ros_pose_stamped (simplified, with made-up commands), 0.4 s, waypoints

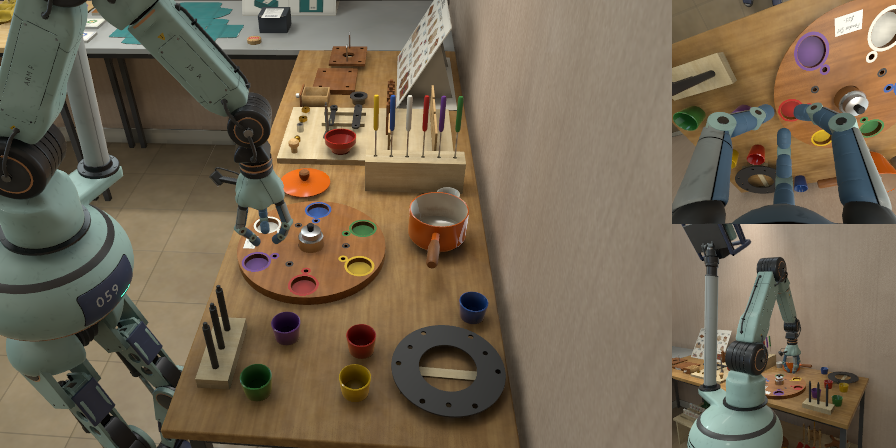R 366 159 156, 0 0 -100, 46 89 0, 27, tips 0 -22 147, 19 11 147, -19 11 147. Base. Camera 868 -600 882, -33 71 -62, 92 40 -3
pose: {position: {x: 0.3662, y: 0.1595, z: 0.1562}, orientation: {x: -0.237, y: -0.972, z: -0.001, w: 0.000}}
gripper: {position: 0.0272}
thumb: {thumb_x: 0.0000, thumb_y: -0.0217, thumb_z: 0.1466}
index: {index_x: 0.0186, index_y: 0.0109, index_z: 0.1471}
middle: {middle_x: -0.0186, middle_y: 0.0107, middle_z: 0.1469}
base: {forward: 0.0000, left: 0.0000, turn_left: 0.000}

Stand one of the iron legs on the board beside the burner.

pose: {position: {x: 0.3489, y: 0.0133, z: 0.1715}, orientation: {x: -0.232, y: -0.973, z: -0.001, w: 0.000}}
gripper: {position: 0.0296}
thumb: {thumb_x: 0.0000, thumb_y: -0.0227, thumb_z: 0.1466}
index: {index_x: 0.0196, index_y: 0.0119, index_z: 0.1471}
middle: {middle_x: -0.0196, middle_y: 0.0117, middle_z: 0.1469}
base: {forward: -0.0001, left: 0.0000, turn_left: 0.000}
